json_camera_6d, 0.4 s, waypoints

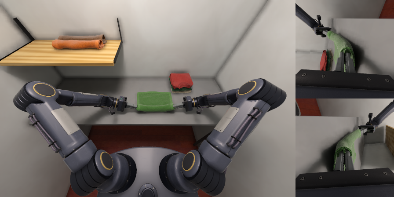R 193 59 720, -93 22 28, -35 -68 -65, 3. L -92 60 719, 93 22 28, -35 67 65, 4. Base. Head 0 52. Camera 1468, 0 -61 -79
{"right": {"position": [0.193, 0.059, 0.720], "rotation": [-0.049, 0.702, -0.710, -0.354, -0.677, -0.645], "gripper": 0.003}, "left": {"position": [-0.092, 0.060, 0.719], "rotation": [0.051, 0.707, -0.705, -0.353, 0.673, 0.650], "gripper": 0.004}, "base": [0.000, 0.000, 0.000], "head": [0.000, 0.908]}

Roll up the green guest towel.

{"right": {"position": [0.193, 0.059, 0.721], "rotation": [-0.126, 0.604, -0.787, -0.346, -0.770, -0.536], "gripper": 0.000}, "left": {"position": [-0.092, 0.060, 0.719], "rotation": [0.123, 0.610, -0.783, -0.346, 0.766, 0.542], "gripper": 0.000}, "base": [0.000, 0.000, 0.000], "head": [0.002, 0.906]}
